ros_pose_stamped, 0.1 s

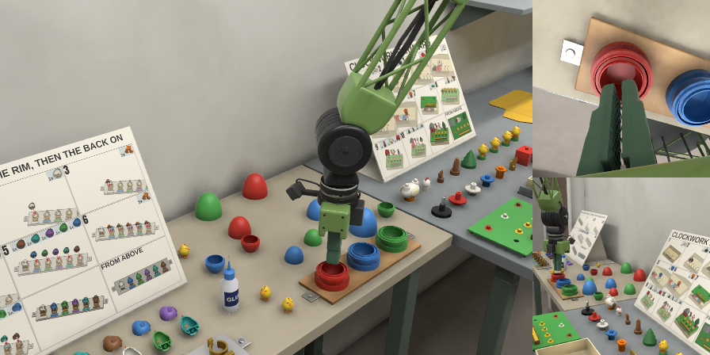R 715 149 48, 0 0 -100, 0 -100 0, 5. Base. Camera 636 1064 699, 19 -86 -47, -97 -22 1
pose: {position: {x: 0.7152, y: 0.1494, z: 0.0485}, orientation: {x: -1.000, y: 0.000, z: 0.000, w: 0.001}}
gripper: {position: 0.0049}
base: {forward: 0.0000, left: 0.0000, turn_left: 0.000}

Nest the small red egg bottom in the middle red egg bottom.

pose: {position: {x: 0.7207, y: 0.1472, z: 0.0495}, orientation: {x: -1.000, y: 0.000, z: 0.000, w: 0.000}}
gripper: {position: 0.0360}
base: {forward: 0.0001, left: 0.0001, turn_left: 0.000}
